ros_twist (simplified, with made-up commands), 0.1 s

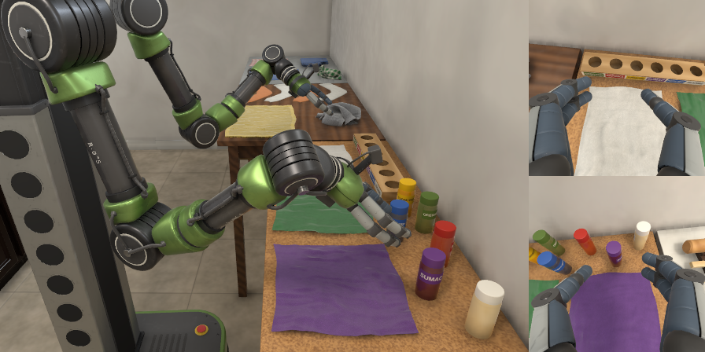R 602 -305 994, 77 -5 -64, -6 -100 0, 70, tips 0 -44 145, 12 43 147, -12 43 147. L 607 370 994, 77 -5 -64, -6 -100 0, 69, tips 0 43 146, 12 -43 146, -12 -43 146. Base. Camera 378 -862 1369, 1 89 -45, 100 -3 -2

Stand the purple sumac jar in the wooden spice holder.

right_twist: {linear: {x: 0.069, y: 0.010, z: -0.084}, angular: {x: 0.00, y: 0.00, z: 0.00}}
right_gripper: {position: 0.060}
right_thumb: {thumb_x: 0.000, thumb_y: 0.015, thumb_z: 0.000}
right_index: {index_x: 0.000, index_y: -0.015, index_z: 0.000}
right_middle: {middle_x: 0.000, middle_y: -0.015, middle_z: 0.000}
left_twist: {linear: {x: 0.000, y: 0.000, z: 0.000}, angular: {x: 0.00, y: 0.00, z: 0.00}}
left_gripper: {position: 0.070}
left_thumb: {thumb_x: 0.000, thumb_y: 0.000, thumb_z: 0.000}
left_index: {index_x: 0.000, index_y: 0.000, index_z: 0.000}
left_middle: {middle_x: 0.000, middle_y: 0.000, middle_z: 0.000}
cmd_vel: {linear: {x: 0.000, y: 0.000}, angular: {z: 0.00}}
